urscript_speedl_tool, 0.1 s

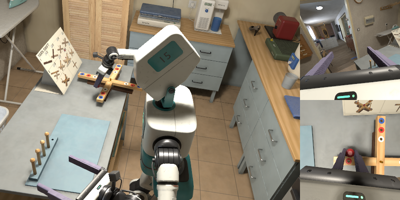R -196 1030 1441, -33 94 11, 30 -1 95, 31. L -191 745 550, -90 7 44, 45 10 89, 128. Base. Camera 1151, 8 61 79, 99 -13 0

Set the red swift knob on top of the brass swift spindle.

speedl(in_tool([-0.009, 0.183, -0.007, -0.19, 0.01, 0.69]), a=5) # right
rq_move(214) # right
speedl(in_tool([0.000, 0.000, 0.000, 0.00, 0.00, 0.00]), a=5) # left
rq_move(0) # left
set_base([0.000, 0.000, 0.00])
